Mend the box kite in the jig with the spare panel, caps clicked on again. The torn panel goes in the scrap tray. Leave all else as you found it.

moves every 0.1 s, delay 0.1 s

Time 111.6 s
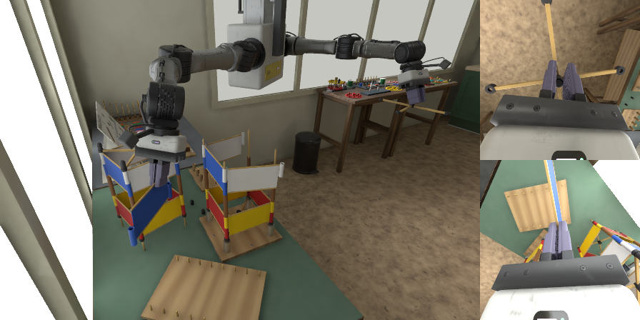C529 R453583374485593467403493523002e448537470 L660576485518588457408499461014e624539583

R516452509500498500500
R522458517501495500500
R529470528502490499500
R534483536503486499500e479487519
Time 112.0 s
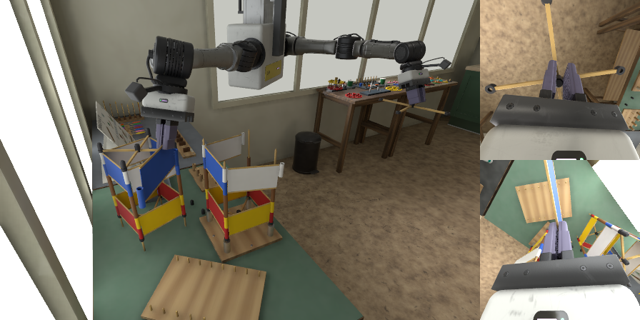C529 R460563379487593466402493518002e446534472 L660576485518588457408499461014e624539582

R535494541503485499500
R536500543503486498500
R536503544503487498500
R536503544503488498500
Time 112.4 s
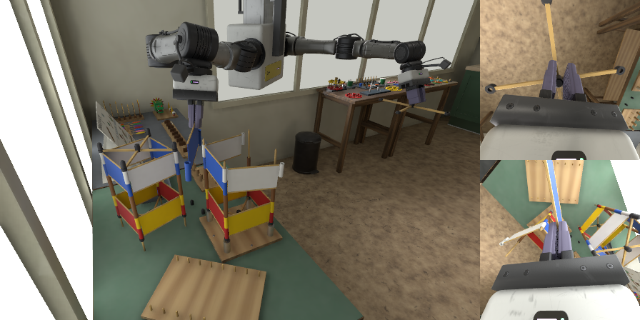C529 R474560396495594467400494498002e437529480 L660575485518588457408499461014e624540582

R536503544503488498500
R536503544504487498500
R536503544504487499500e494503506
R536502545503488499500
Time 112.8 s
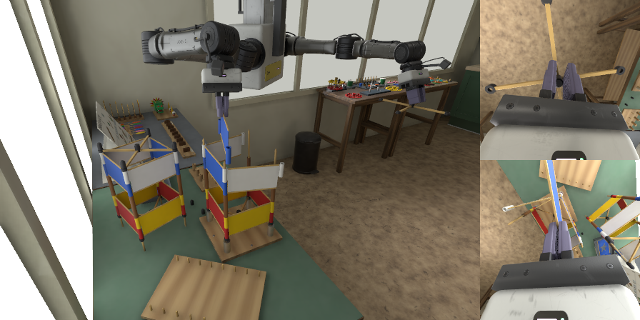C529 R489560414502595469402496481002e432528486 L660575485518588457408499461014e624540582

R536503545503488498500
R535503544503487498500
R534502542503488499500
R531503539503489499500
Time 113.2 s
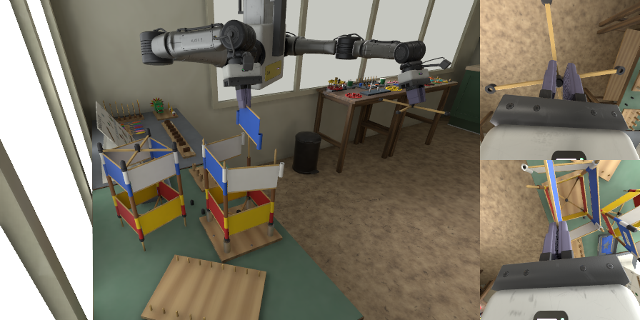C529 R504560433509596472407498464002e431528488 L660576485518588457408499461014e624540582

R522507527503492499500
R513509516502495499500e503505496
R506507507
R502503503501499500500
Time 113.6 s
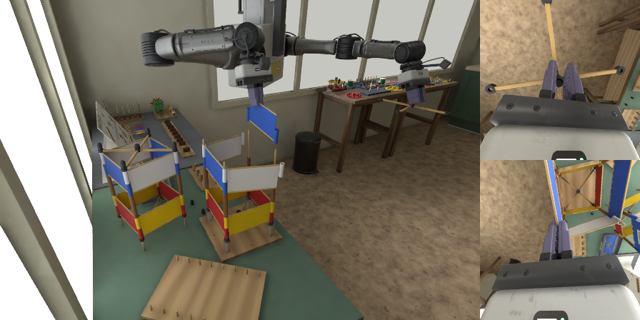C529 R512563442512596475410500456002e432529487 L660575485518588457408499461014e624540582

hold
hold
R501503498502500501500
R501507496503500501500
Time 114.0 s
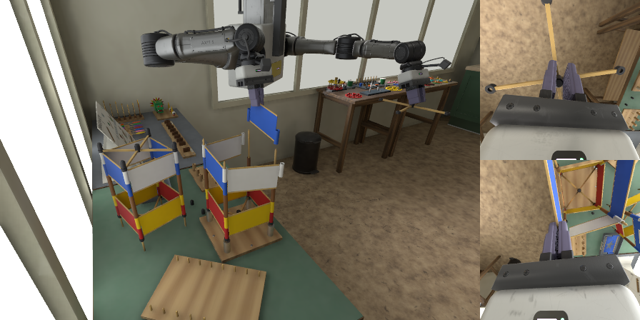C529 R512563443512596476411500455002e432529486 L660576485518588457408499461014e624540582

R501510497502500501500
R501511499
R501511500
R500509500
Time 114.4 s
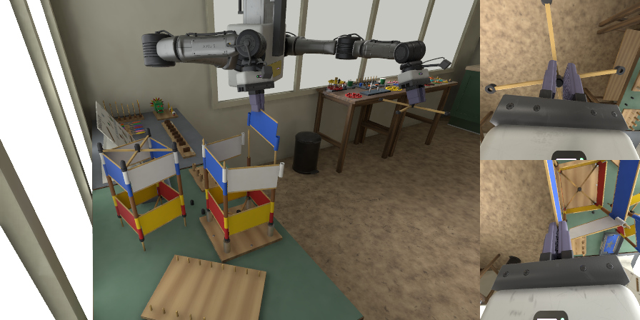C529 R512567442511597478411500455002e433529485 L660576485518588457408499461014e624540582

R500505500
hold
hold
hold
R499502501499500499500
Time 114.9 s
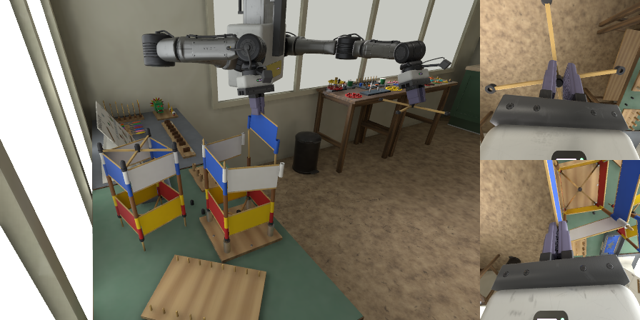C529 R512569442511597478411500455002e433529485 L660575485518588457408499461014e624540582

R498504503497500498500
R498506504495500498500
R498507504494500497500
R499507503495500497500
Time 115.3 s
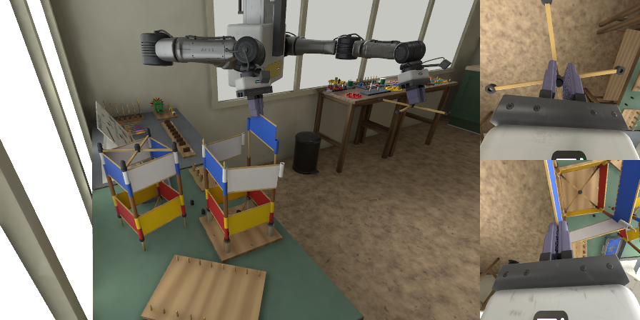C529 R512571443513596474411500455002e431529487 L660576485518588457408499461014e624540582

R499505503496500498500
R500503502498499499500
R500501500
hold
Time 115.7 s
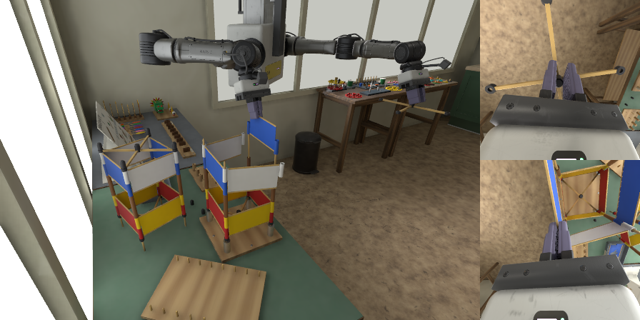C529 R511573444516594469411500455002e429529490 L660576485518588457408499461014e624540582

hold
R500507500
R500514500
R500520500
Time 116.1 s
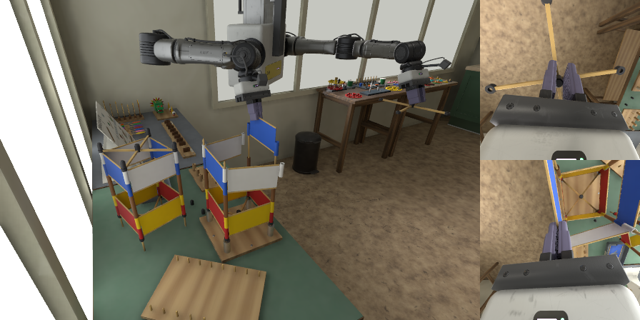C529 R511574444516594469411500455002e429529490 L660575485518588457408499461014e624540582

R500524500
R500526500e500504498
R500526500
R500526500500501500500
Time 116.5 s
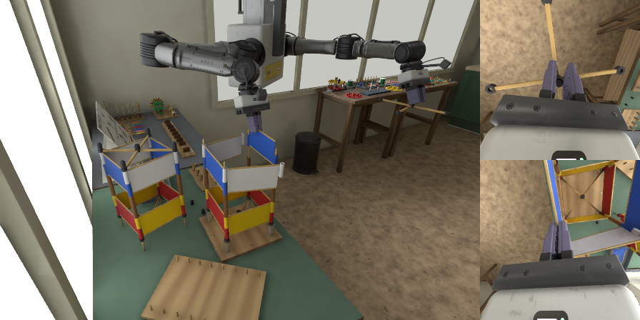C529 R511585443516594469411500455002e429529489 L660576485518588457408499461014e624540582

R500525500
R500519500
R500512500500500500524
R500505500
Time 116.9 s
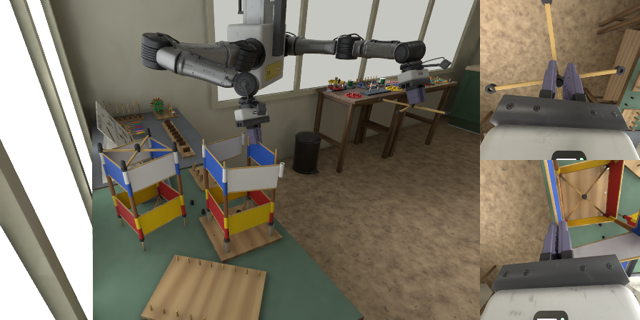C529 R511594443516594469411500455002e431530487 L660575485518588457408499461014e624540582

hold
R499501501
hold
R500500500
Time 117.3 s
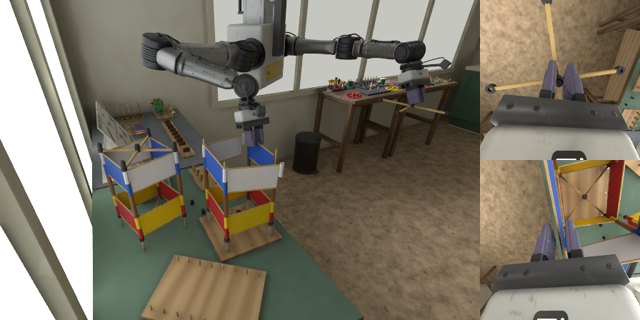C529 R511596444516594469411500455019e431530487 L660576485518588457408499461014e624540582

hold
hold
R500492500
R500484500500499500500
R500477500500496501500
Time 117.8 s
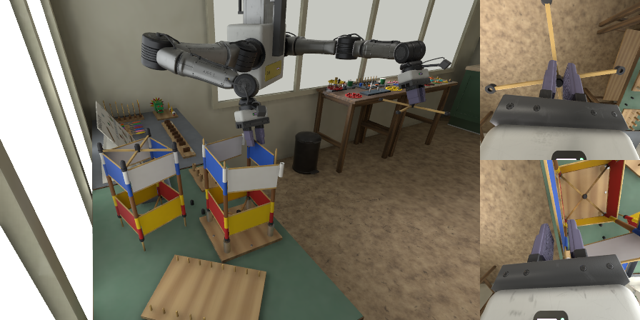C529 R511595444515594469411500455026e431530487 L660576485518588457408499461014e624540582

R500475500501491502500e497500504
R500480497502486504500e499500501
R500488492502483505500e502500497
R499493487502482505500e505501494
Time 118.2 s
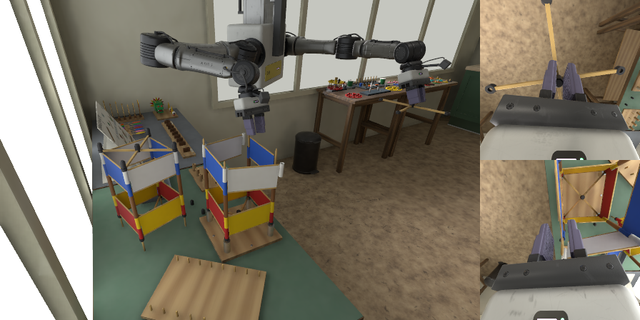C529 R511586444516594471415499447026e430529489 L660575485518588457408499461014e624540582

R499495482503482505500e507503491
R498497478503481506500
R499499476502481506500
R498500476502481506500
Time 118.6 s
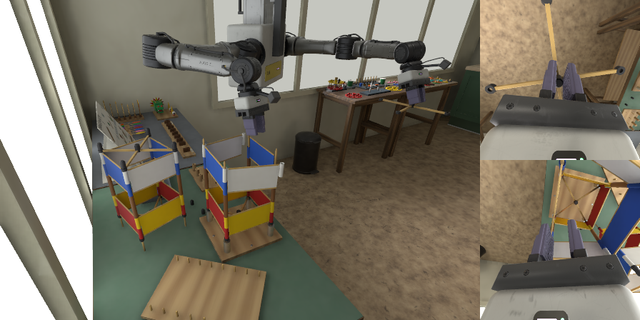C529 R511583436515597481435495424026e433530485 L660576485518588457408499461014e624540582

R498501478503481505500
R498500478503481505500
R499500478502481506500
R499500478502481506500
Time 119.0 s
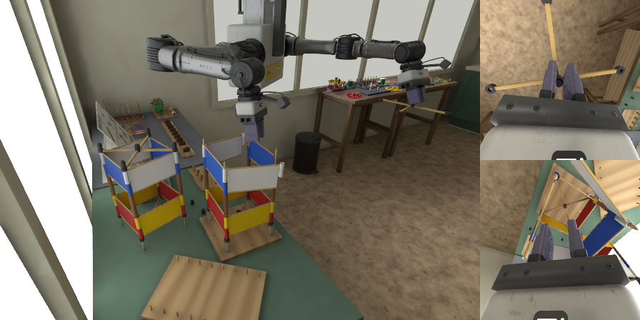C529 R510583427513598488456494410026e438532479 L660575485518588457408499461014e624540582

R498500478502481505500
R497500478502482505500
R498501478502482506500
R499502478502481506500
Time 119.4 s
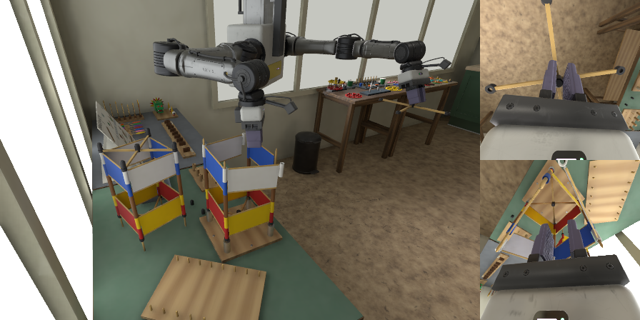C529 R509583417506600495487496401026e445534473 L660576485518588457408499461014e624540582

R498504480502481505500
R498509482502483505500
R498512485502486504500
R499515490501492502500
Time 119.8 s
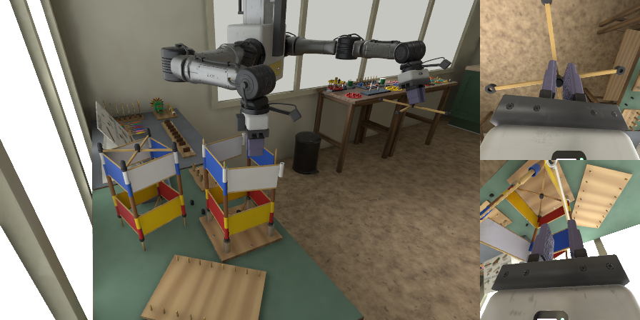C529 R508585408499600499514499401026e452537468 L660576485518588457408499461014e624540582

R499516495
R500511498
hold
hold
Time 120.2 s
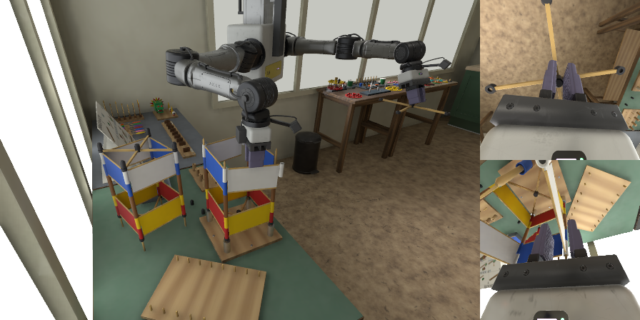C529 R507590405497600500521501402026e455539466 L660576485518588457408499461014e624540582

hold
R500504500499500501500
R500510500
R500515501
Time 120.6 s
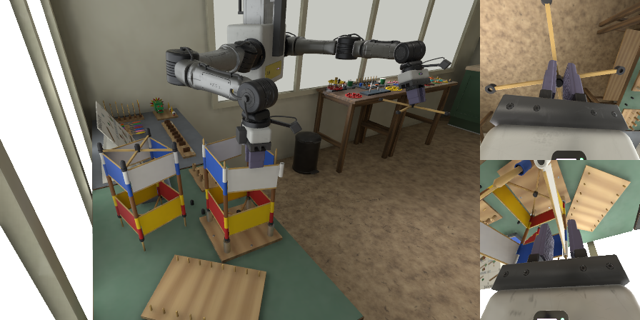C529 R508591405497600500521501402026e455539466 L660575485518588457408499461014e624540582

R500517501499499500500
R500516501499499501500
R500512501
R501506500
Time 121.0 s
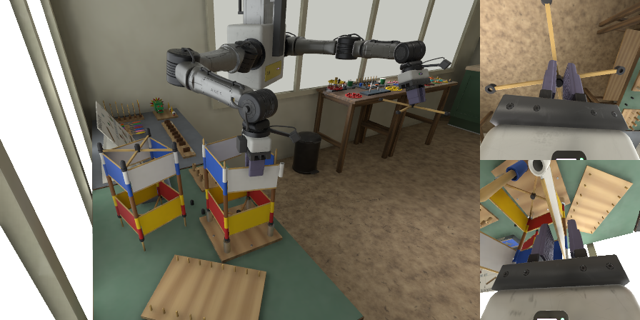C529 R508597405496600499522499402026e455539466 L660576485518588457408499461014e624540582

hold
hold
R500500500499500500474
hold
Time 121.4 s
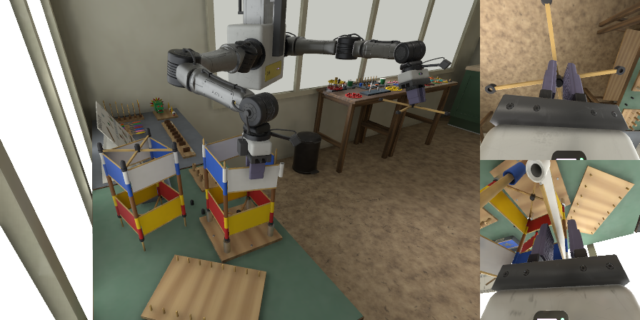C529 R508600405496600498522499403026e456540466 L660575485518588457408499461014e624540582

R499500500500500500500
hold
R500500500
hold
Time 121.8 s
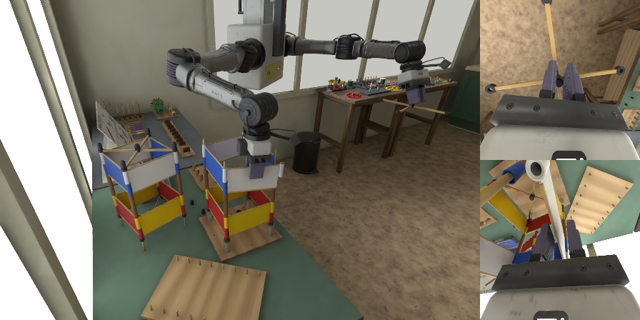C529 R508599405496600498522499403019e455539466 L660575485518588457408499461014e624540582

hold
hold
R500499500
R500494500501500498500
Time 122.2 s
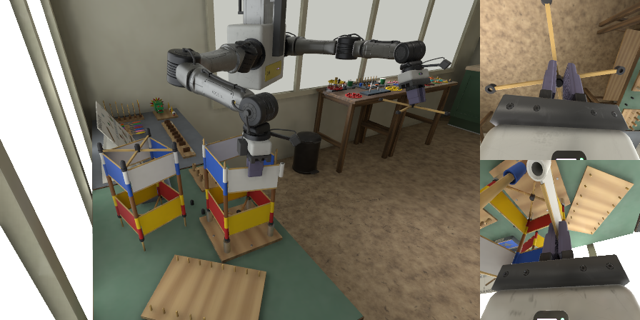C529 R508600405496600498522499403002e455540466 L660575485518588457408499461014e624540582

R500488500501500496500
R499480500501500497500
R500474500501500498500
R500473502501498496500
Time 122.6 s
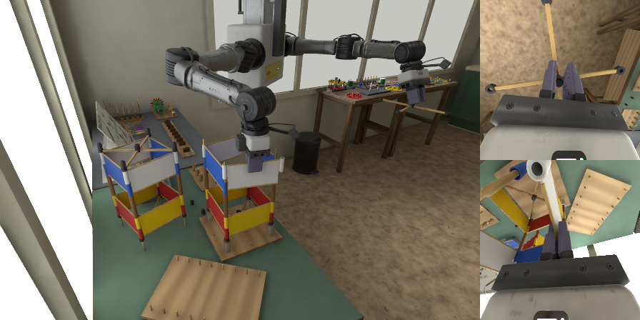C529 R508595405499600499522499402002e454539466 L659576485518588457408499461014e624540582

R498476504502495493500
R496483507503489492500
R496489509502485494500e490500506
R497495508501487497500
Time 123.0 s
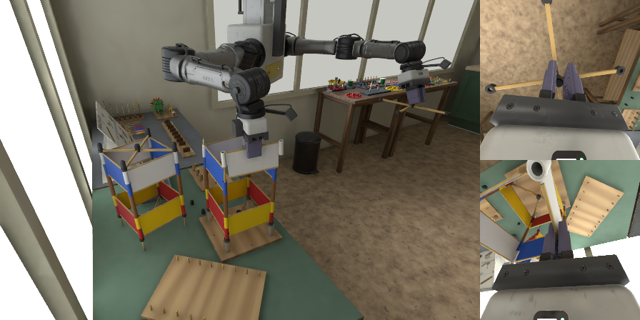C529 R507585407508600502530500405002e451536469 L659576485518588457408499461014e624540582

R498499505501492499500
R499501502501496500500
hold
R500500500
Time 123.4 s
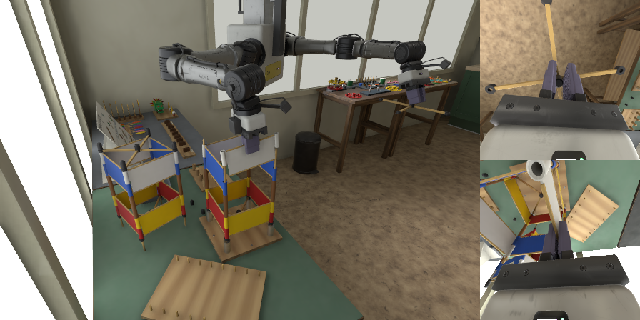C529 R506583409510599505543500410002e449537470 L660576485518588457408499461014e624540582

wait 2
R499501500499499501500
R499502501499498503500
R500504501498499505500
R501505500497500506500
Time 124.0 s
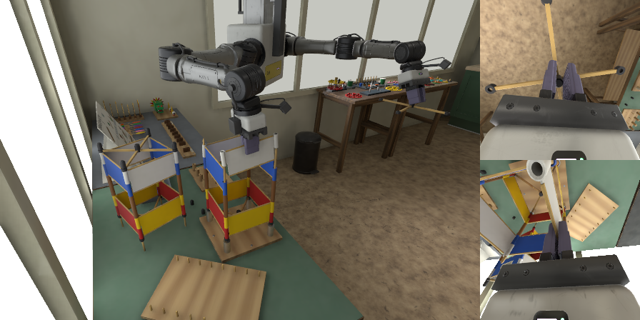C529 R506584410508600504544500410002e449537470 L660576485518588457408499461014e624540582

R500506500497500506500
R500505500498500504500
R500503500499500502500
R500501500
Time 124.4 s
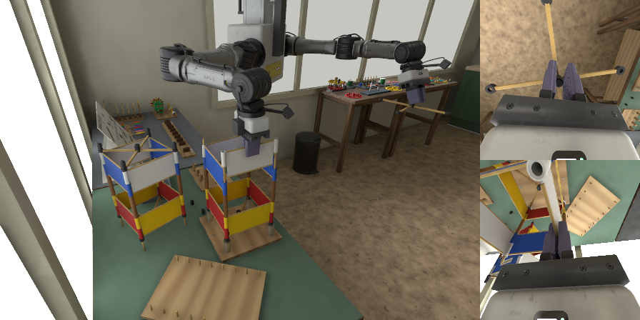C529 R506586410501600501544500410002e450537469 L660575485518588457408499461014e624540582

hold
hold
R500507500
R500515500
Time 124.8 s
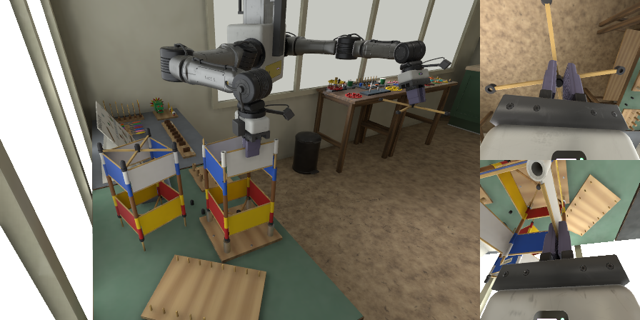C529 R506587410500600500544500410002e450537469 L660575485518588457408499461014e624540582

R500522500
R499525500
R500520500500500501500
R500513500500500501524
